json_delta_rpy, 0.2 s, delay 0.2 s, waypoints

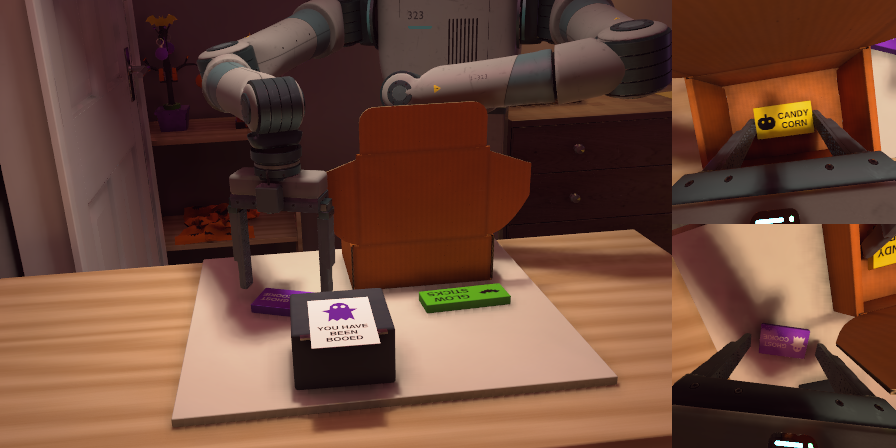R 769 -116 51, 0 0 -100, -2 100 0, 114. L 578 33 33, 22 9 -97, 40 -92 0, 98. Base. Camera 1596 251 470, -89 -31 -35, -31 95 -4

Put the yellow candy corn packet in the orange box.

{"right": {"position": {"x": 0.0, "y": 0.0, "z": -24.0}}, "left": {"position": {"x": 0.1, "y": -0.1, "z": 1.2}, "grip": 0.73}, "base": {"forward": 0.2, "left": 0.5, "turn_left": 0.0}}
